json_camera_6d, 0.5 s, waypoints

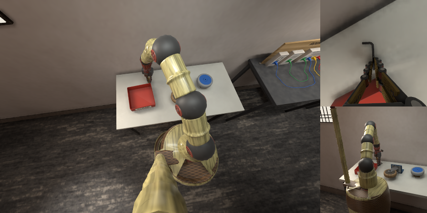R -106 -248 1044, 0 36 93, 96 25 -9, 6. Camera 1724, 0 -36 -93
{"arm": {"position": [-0.106, -0.248, 1.044], "rotation": [0.267, -0.899, 0.346, 0.964, 0.250, -0.094], "gripper": 0.006}}

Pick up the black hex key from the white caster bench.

{"arm": {"position": [-0.105, -0.260, 1.021], "rotation": [0.268, -0.899, 0.347, 0.963, 0.250, -0.096], "gripper": 0.000}}
